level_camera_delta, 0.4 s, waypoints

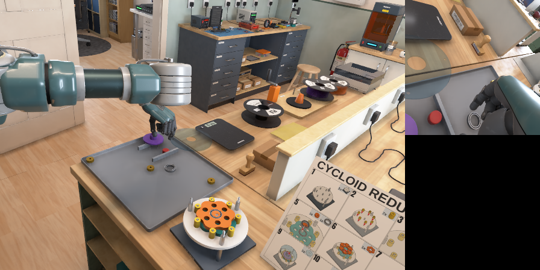R -77 557 915, 0 100 0, 99 0 -17, 24, tips 15 20 125, 15 74 126, 7 44 74, -10 40 66, -21 39 60. Base. Camera 659, 6 51 86, 99 -12 0

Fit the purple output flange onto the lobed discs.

R461521580500499499501t500500500i501500500m500499500r500500501l501500500 B500500500
